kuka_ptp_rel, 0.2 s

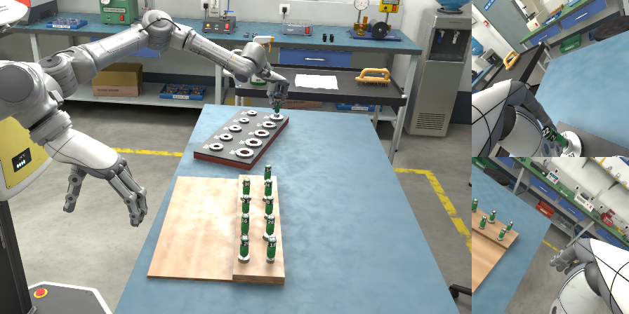R joints 51 94 -16 115 -91 87 -142, 494 -354 262, 0 0 -100, 100 0 0, 104, tips 9 -10 133, 25 112 135, 7 113 135, -11 113 131. L joints 92 79 -116 71 79 -41 65, 731 679 87, 4 3 -100, -77 -64 -5, 5, tips 16 -34 134, 17 -62 136, 7 -49 68, -11 -47 60. Torso joints 590. Base. Camera 795 -954 694, -12 88 -46, 99 15 3

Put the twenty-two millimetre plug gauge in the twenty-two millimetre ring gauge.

L: PTP_REL {A1 -0.67, A2 -0.29, A3 0.07, A4 -0.32, A5 -0.21, A6 0.51, A7 0.28}
L: GRIP(0.0)
